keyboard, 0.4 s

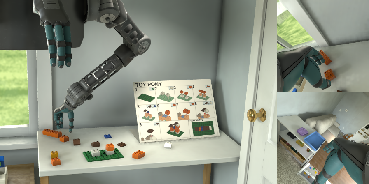R -178 181 958, 0 100 0, 41 0 -91, 96, tips 15 -12 123, 21 106 124, 4 106 125, -13 107 122. L -322 689 1854, 1 100 1, 77 0 -63, 56, tips 15 -11 124, 23 -82 125, 7 -83 125, -10 -40 66. Base. Camera 1535, 1 26 97, 100 -3 0

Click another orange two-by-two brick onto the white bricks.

L> a1 f5 w1 q1 x1
